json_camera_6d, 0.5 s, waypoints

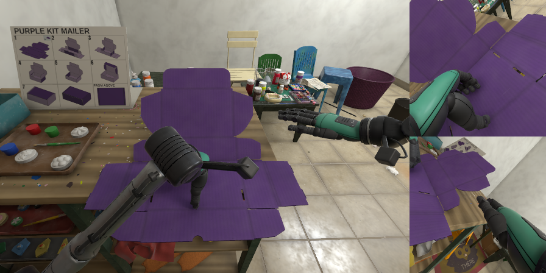R 275 23 531, -27 53 81, -64 -73 26, 30, tips 57 103 74, 27 144 97, 4 154 102, -18 145 97, -39 121 88. L -14 126 451, -1 81 58, -14 57 -81, 60, tips 14 -9 124, 21 -84 126, 4 -85 125, -12 -85 122, -28 -87 109. Base. Head -2 26. Camera 1205, 1 -77 -64
{"right": {"position": [0.275, 0.023, 0.531], "rotation": [-0.720, 0.444, -0.532, -0.638, -0.726, 0.258], "gripper": 0.030, "thumb": [0.057, 0.103, 0.074], "index": [0.027, 0.144, 0.097], "middle": [0.004, 0.154, 0.102], "ring": [-0.018, 0.145, 0.097], "little": [-0.039, 0.121, 0.088]}, "left": {"position": [-0.014, 0.126, 0.451], "rotation": [0.990, 0.093, -0.111, -0.144, 0.575, -0.806], "gripper": 0.060, "thumb": [0.014, -0.009, 0.124], "index": [0.021, -0.084, 0.126], "middle": [0.004, -0.085, 0.125], "ring": [-0.012, -0.085, 0.122], "little": [-0.028, -0.087, 0.109]}, "base": [0.000, 0.000, 0.000], "head": [-0.028, 0.449]}

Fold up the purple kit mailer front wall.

{"right": {"position": [0.279, 0.024, 0.525], "rotation": [-0.726, 0.422, -0.543, -0.636, -0.713, 0.297], "gripper": 0.030, "thumb": [0.056, 0.104, 0.074], "index": [0.027, 0.144, 0.096], "middle": [0.004, 0.154, 0.102], "ring": [-0.018, 0.145, 0.097], "little": [-0.039, 0.123, 0.085]}, "left": {"position": [-0.015, 0.131, 0.455], "rotation": [0.990, 0.095, -0.109, -0.143, 0.557, -0.818], "gripper": 0.063, "thumb": [0.015, -0.009, 0.124], "index": [0.020, -0.084, 0.125], "middle": [0.005, -0.088, 0.126], "ring": [-0.012, -0.085, 0.122], "little": [-0.028, -0.087, 0.109]}, "base": [0.000, 0.000, 0.000], "head": [-0.028, 0.449]}
